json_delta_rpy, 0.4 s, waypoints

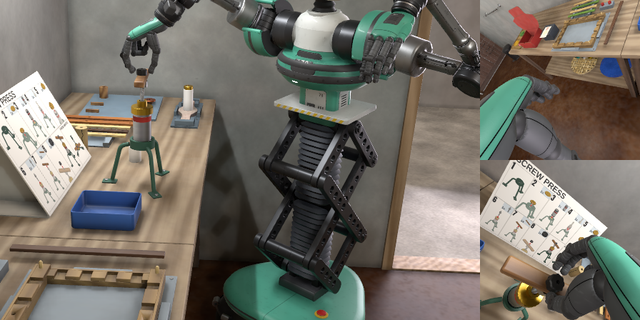R 602 -185 1129, 0 0 -100, 62 -79 0, 33, tips 15 23 124, 23 71 125, 7 71 125, -10 40 66, -21 39 59. L 417 398 1198, 0 0 -100, -100 0 0, 96, tips 15 12 123, 21 -106 124, 4 -106 125, -13 -107 122, -28 -104 102. Base. Camera 1637 1009 1472, -73 -59 -35, -65 76 5

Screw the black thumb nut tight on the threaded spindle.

{"right": {"position": {"x": -0.6, "y": 0.4, "z": 0.3}, "rotation": {"roll": 0.1, "pitch": 0.0, "yaw": 5.2}, "thumb": {"thumb_x": -0.6, "thumb_y": 0.1, "thumb_z": 0.0}, "index": {"index_x": 0.0, "index_y": -0.1, "index_z": 0.0}, "middle": {"middle_x": 0.0, "middle_y": 0.1, "middle_z": 0.0}, "little": {"little_x": 0.2, "little_y": -0.1, "little_z": 0.1}}, "left": {"position": {"x": 0.1, "y": -0.1, "z": -0.2}}, "base": {"forward": 0.0, "left": 0.1, "turn_left": 0.0}}
